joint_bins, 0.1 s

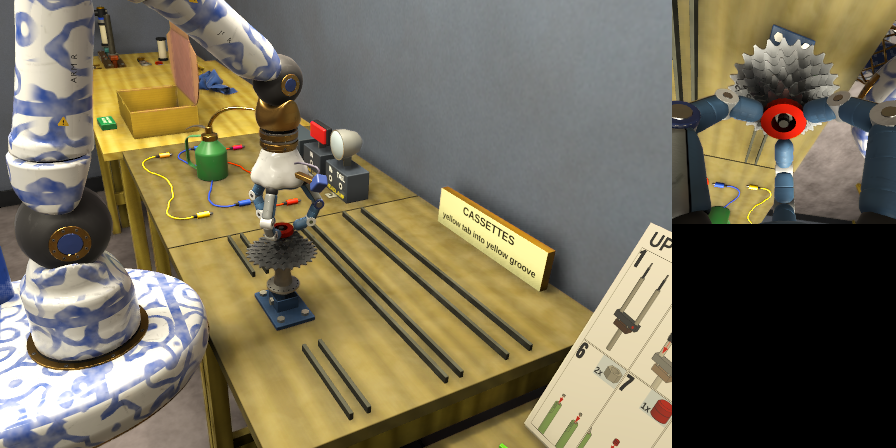R joints -2 4 7 128 0 48 -159, 376 55 159, -1 0 -100, -98 19 1, 39, tips 0 -28 133, 23 13 132, -24 14 132. Torso joints 580. Base. Camera 75 -716 603, 41 78 -46, 89 -46 2

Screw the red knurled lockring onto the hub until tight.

128 128 128 128 128 128 128 37 128 128 127 125 126 127 131 126 127 128 128 128 128
